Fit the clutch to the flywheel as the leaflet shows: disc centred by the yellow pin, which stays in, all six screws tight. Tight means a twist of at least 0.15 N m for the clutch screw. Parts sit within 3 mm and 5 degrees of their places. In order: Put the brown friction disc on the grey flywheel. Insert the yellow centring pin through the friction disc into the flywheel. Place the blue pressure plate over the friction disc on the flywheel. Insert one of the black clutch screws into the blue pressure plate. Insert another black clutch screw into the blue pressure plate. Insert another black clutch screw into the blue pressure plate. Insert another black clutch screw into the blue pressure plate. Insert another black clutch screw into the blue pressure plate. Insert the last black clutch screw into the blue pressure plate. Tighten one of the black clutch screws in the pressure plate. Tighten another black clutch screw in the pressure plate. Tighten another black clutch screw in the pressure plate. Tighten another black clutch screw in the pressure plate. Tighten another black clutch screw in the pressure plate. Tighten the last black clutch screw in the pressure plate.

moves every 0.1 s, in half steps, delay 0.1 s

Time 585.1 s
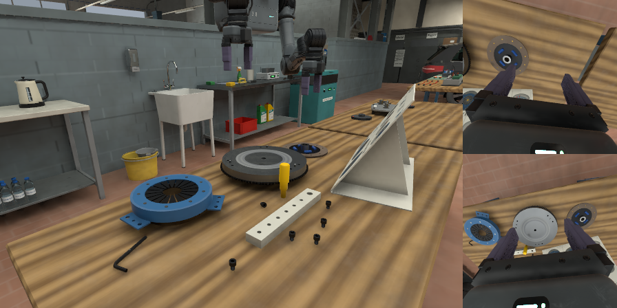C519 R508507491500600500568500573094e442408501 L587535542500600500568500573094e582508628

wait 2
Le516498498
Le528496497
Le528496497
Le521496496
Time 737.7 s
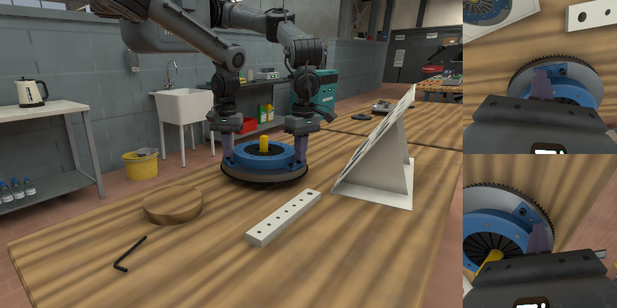C519 R498571451500600500401500516000e452463408 L552571438500600500417500444000e545473505

R500500500500388500500 L500502500500390500500
R498500499500388500500e517466507 L500502500500390500500
R498500499500388500500e507484503 L498500499500388500500
R500500500500390500500 L502500501500388500500
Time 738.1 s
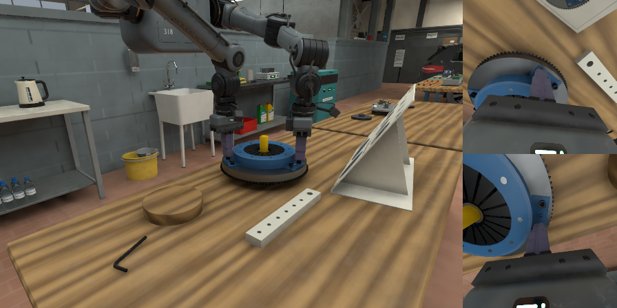C519 R498571451500600500423500436000e456457409 L552571438500600500487500401000e545478507

R502500501500388500500e500502500 L500500500500388500500
R502500501500388500500 L500500500502388501500
R500500500502388501500e500500500 L498502499500390500500
R503500499500388500500 L497500501500390500500
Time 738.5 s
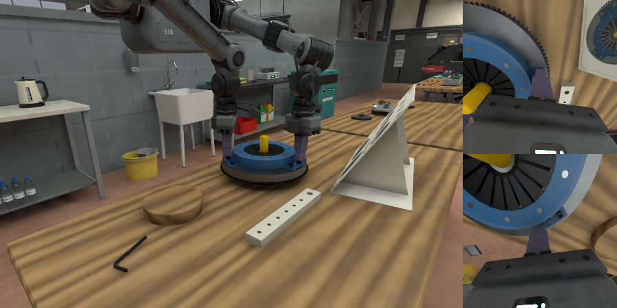C519 R498571451500600500497500400000e457456410 L552571438500600500567500426000e544481507

R501502498500388500500e500502500 L499500502500388500500
R502500501500388500500 L499502502500388500500
R500504500500390500500e498508499 L497504501500388500500
R500506500500404500500 L500506500500404500500
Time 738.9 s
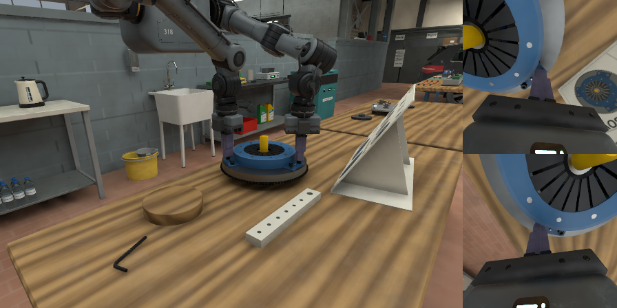C519 R498571451499600500566500425000e457455410 L552571439500600500600500491000e543485509

R498510499500482500500 L500508500500484500500
R500508500500568500500 L500508500500568500500
R500508500500606500500 L500508500500604500500
R500508500500614500500 L500508500500612500500
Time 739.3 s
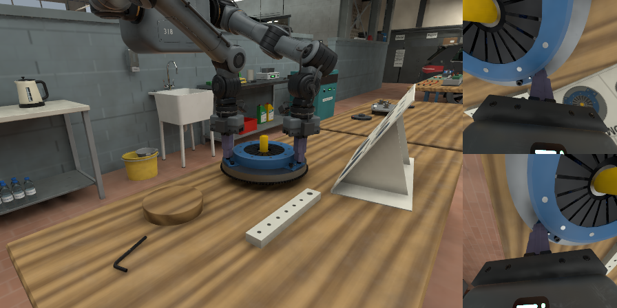C519 R498572451500600500583500445000e456458410 L552572439500600500599500516000e543485508

R500508500500614500500 L500508500500614500500
R500508500500614500500 L500508500500614500500
R500508500500614500500 L500508500500614500500
R500508500500614500500e484526496 L500508500498614499500
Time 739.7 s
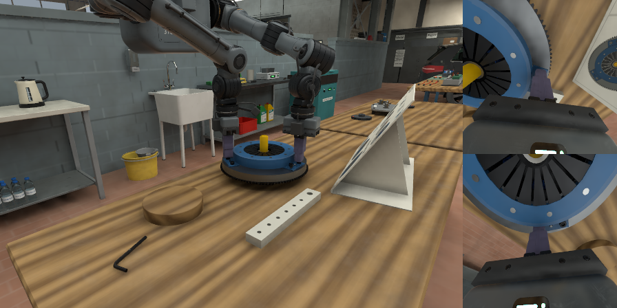C519 R498572451499600500514500401000e452465408 L552572439500600500577501437000e543482507

R500508500500616500500e492516499 L500508500498614499500
R500508500500614500500e491522501 L501508498498614499500
R499508502500614500500e488530502 L501508498500614500500
R499508502500614500500e487530501 L501508498500612500500
